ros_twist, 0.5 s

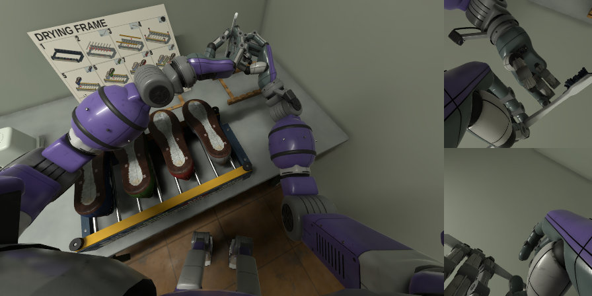R 572 13 273, 13 96 25, 88 -22 42, 13, tips 17 27 107, 17 67 108, 6 44 74, -10 40 66. L 548 26 312, 88 -30 36, 16 92 36, 0, tips 15 -38 124, 21 -53 125, 4 -52 125, -13 -51 121. Base. Head 6 63. Camera 131 6 536, 45 5 -89, 10 -100 0

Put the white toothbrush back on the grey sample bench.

right_twist: {linear: {x: 0.007, y: 0.046, z: 0.012}, angular: {x: 0.00, y: -0.01, z: 0.00}}
right_gripper: {position: 0.013}
right_thumb: {thumb_x: 0.000, thumb_y: 0.000, thumb_z: 0.000}
right_index: {index_x: 0.000, index_y: 0.000, index_z: 0.000}
right_middle: {middle_x: 0.000, middle_y: 0.000, middle_z: 0.000}
right_ring: {ring_x: 0.000, ring_y: 0.000, ring_z: 0.000}
left_twist: {linear: {x: 0.000, y: 0.000, z: 0.000}, angular: {x: 0.00, y: 0.00, z: 0.00}}
left_gripper: {position: 0.000}
left_thumb: {thumb_x: -0.002, thumb_y: 0.000, thumb_z: -0.002}
left_index: {index_x: -0.001, index_y: 0.002, index_z: -0.001}
left_middle: {middle_x: 0.000, middle_y: 0.000, middle_z: 0.000}
left_ring: {ring_x: 0.000, ring_y: 0.000, ring_z: 0.000}
cmd_vel: {linear: {x: 0.000, y: 0.000}, angular: {z: 0.000}}
head: {pan: 0.00, tilt: 0.00}
